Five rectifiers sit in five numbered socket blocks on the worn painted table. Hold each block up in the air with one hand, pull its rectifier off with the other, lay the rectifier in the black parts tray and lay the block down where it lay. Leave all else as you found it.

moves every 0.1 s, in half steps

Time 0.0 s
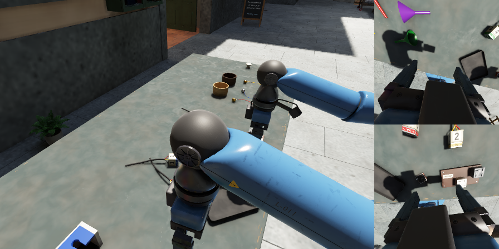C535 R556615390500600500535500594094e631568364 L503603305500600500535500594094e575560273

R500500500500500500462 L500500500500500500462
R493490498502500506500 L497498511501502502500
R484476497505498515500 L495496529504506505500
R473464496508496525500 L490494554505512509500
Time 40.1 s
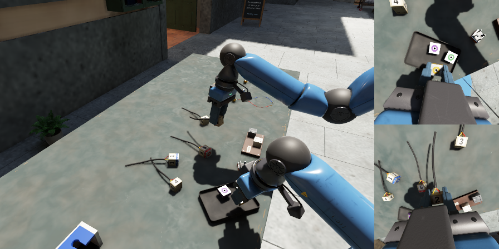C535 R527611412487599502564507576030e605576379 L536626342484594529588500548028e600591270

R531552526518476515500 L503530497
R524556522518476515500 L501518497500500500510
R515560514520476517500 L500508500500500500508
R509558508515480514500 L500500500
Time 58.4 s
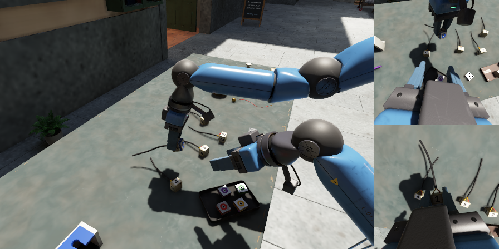C535 R490612382486599493527510596030e577551371 L522598351444567549573512567056e603591268

R529456472485522473500 L491482518509494510500
R530460469485522473500 L487474525513490515500
R532462469487520473500 L484470528517488520500
R533464464486520471500 L482468529517488520500
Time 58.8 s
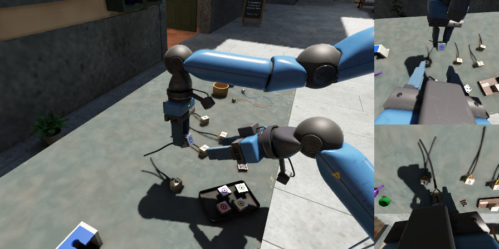C535 R497604375505599484545513589030e573544371 L518592356433555550566513574056e604591269

R534468464485522473500 L482470529517488520500
R531472467486520477500 L481474525516490518500
R527478472489514480500 L481482521513492515500
R513486483494508489500 L482490516508496510500
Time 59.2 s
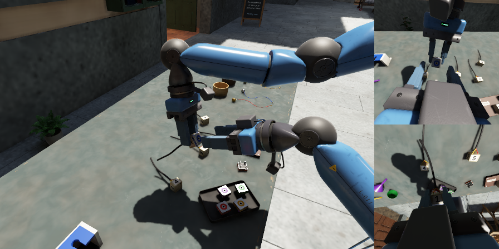C535 R503598368517595474558512581030e572540370 L514587362424541550559512580056e603591271

R504496494 L485496511503498503500
L489498506
hold
hold
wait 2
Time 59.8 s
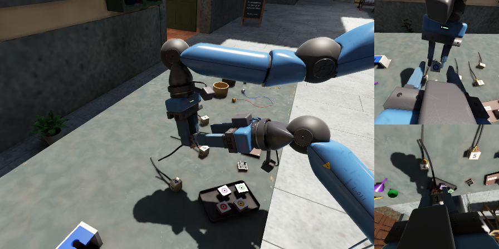C535 R503598368518595473558512580030e572540370 L512587363423540550559512580056e602590273

L493510504
L484518509
L480520511
L482518510501500502460
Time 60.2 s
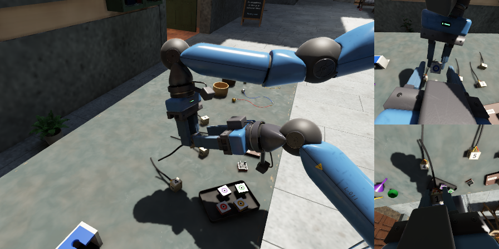C535 R503598368518595473558512580030e572540370 L509590364423540550558512580056e601590274

L488514508
L493508504
L496504501
hold
